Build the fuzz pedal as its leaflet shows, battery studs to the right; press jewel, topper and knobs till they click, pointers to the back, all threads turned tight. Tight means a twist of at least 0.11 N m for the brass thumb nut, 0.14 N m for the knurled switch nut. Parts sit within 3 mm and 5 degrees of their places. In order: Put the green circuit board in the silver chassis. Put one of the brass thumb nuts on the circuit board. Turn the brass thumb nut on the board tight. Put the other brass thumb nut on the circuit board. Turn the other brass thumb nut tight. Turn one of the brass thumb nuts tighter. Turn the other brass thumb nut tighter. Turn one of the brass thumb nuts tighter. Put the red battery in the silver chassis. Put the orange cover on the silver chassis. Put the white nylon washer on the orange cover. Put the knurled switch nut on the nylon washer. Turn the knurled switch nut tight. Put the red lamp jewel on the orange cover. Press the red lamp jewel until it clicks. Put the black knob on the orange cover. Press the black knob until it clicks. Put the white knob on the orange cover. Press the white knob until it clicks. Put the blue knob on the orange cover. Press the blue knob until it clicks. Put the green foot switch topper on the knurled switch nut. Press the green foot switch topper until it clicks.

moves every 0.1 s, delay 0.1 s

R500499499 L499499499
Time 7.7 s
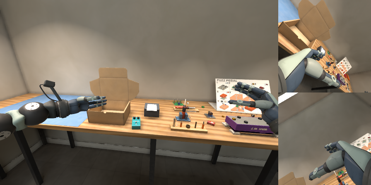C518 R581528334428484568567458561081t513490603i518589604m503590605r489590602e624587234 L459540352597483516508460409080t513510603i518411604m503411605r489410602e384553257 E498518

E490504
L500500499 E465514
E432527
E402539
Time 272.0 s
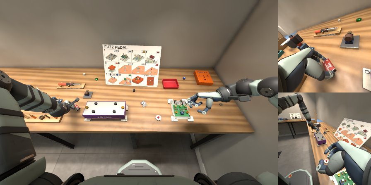C551 R558603305450568446427500568012t514522590i514557592m505536562r492534555e622564250 L390655344521594526579500439024t513486604i513435605m505463556r492466551e406545292 E500552

R499499499 Lm500500498r500500498
R496500499500499500500 Lm500500498
R492502500500498500500
R487503501501496499500e496490511 Lm500499498r500499498
R482504501501495499500e493483514
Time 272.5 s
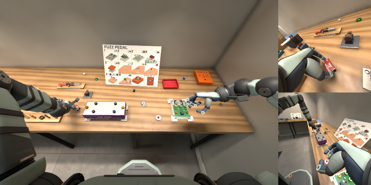C551 R556604306451568445425500566012t514522590i514557592m505536562r492534555e621562252 L390655344521594526579500439024t513486604i513435605m505463554r492466549e405545292 E500552

R479505500501495499500e491480515
R477506498501494500500e490478516
R476506495501494500500e487476517 Lr500499499
R478505492500495500500e485472515
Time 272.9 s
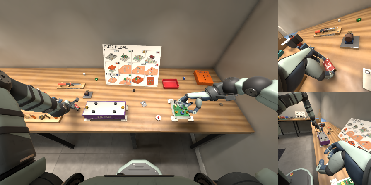C551 R547606306457569441420500559012t514522590i514557592m505536562r492534555e617552259 L390655344521594526579500439025t513486604i513435605m505462553r492465547e406545292 E500552

R481504490500496500500e483472514
R485503488499496501500e481471513
R489501487e479471512
R493497487498499501500e478471508
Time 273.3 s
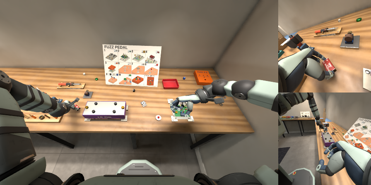C551 R539608301461568438416501554012t514522590i514557592m505536562r492534555e609539264 L390655344521594526579500439025t513486604i513435605m505462553r492464547e406545292 E500552

R496494487498500502500e478474506
R499493488498502502500e479476504
R500491490e481478502
R501491492500502501500e484483501
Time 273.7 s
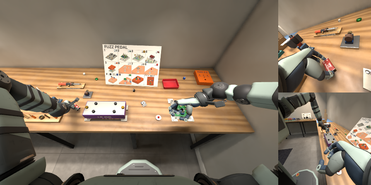C551 R537605296459565436417501555012t514522590i514557592m505536562r492534555e600528265 L390655344521594526579499439025t513486604i513435605m505462553r492464547e406545292 E500552

R502491493500502501500e486487501
R502493495499502501500e490491501
R501495497e494495501
R501498498e498499501
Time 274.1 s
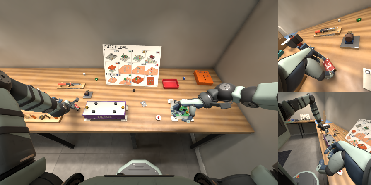C551 R538602295456564437418500558012t514522590i514557592m505536562r492534555e595523265 L391655344521594526579500439025t513486604i513435605m505462553r492464547e406545292 E500552

Re500501501
hold
hold
L500497499
L500494499
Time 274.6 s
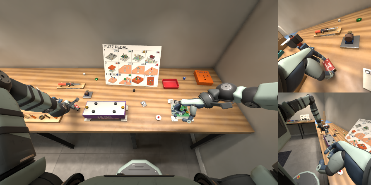C551 R538602294456564437418500557012t514522590i514557592m505536562r492534555e595523265 L390655344521594526579499439025t513486604i513435605m505462553r492464547e406545291 E500552

L500491500
L501487499500501500500
L502480499
L505473499500503500500
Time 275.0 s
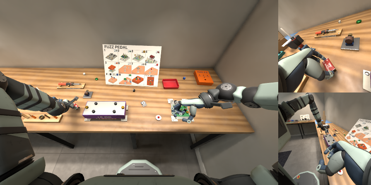C551 R538602294456564437418500557012t514522590i514557592m505536562r492534555e595523265 L391650344521594526578499438025t513486604i513435605m505462553r492464547e406540289 E500552

L515466496500508500500
L525461494501514500500
L531460493501517500500
L532461493500518499500
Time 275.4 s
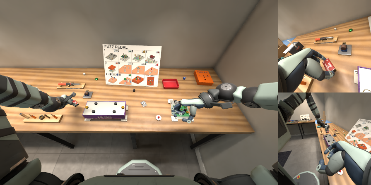C551 R538602294456564437418500557012t514522590i514557592m505536562r492534555e595523265 L398635342524594523569500427024t513486604i513435605m505462553r492464547e409526280 E500552

L532461493500518499500
L533462493500518500500
L533466493500519500500
L533471493500519499500
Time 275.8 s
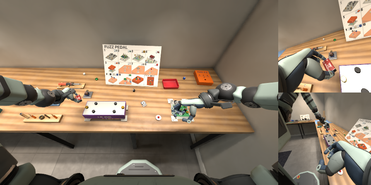C551 R538602294456564437418500557012t514522590i514557592m505536562r492534555e595523265 L413619339530594515547500411024t513486604i513435605m505462553r492464547e414515269 E500552

L533477493501518499500
L532482493501518500500
L532486493500518500500
L532490493500518499500
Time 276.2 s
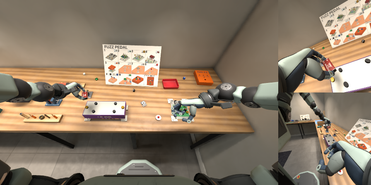C551 R538602295456564437418500557012t514522590i514557592m505536562r492534555e595523265 L427610336533594507520500402024t513486604i513435605m505462553r492464547e417511264 E500552

L533493492500518499500
L532494492500518499500
L533493493501518500500
L532493493501518500500
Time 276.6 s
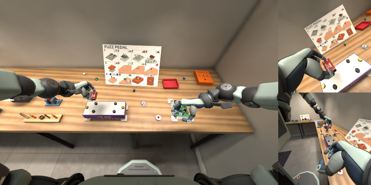C551 R538602295456564437418500557012t514522590i514557592m505536562r492534555e595523265 L442607332534594497493500400024t513486604i513435605m505462553r492464547e418510263 E500552

L532494492500518499500
L532494492500518499500
L533493492500518500500
L533493493500518500500
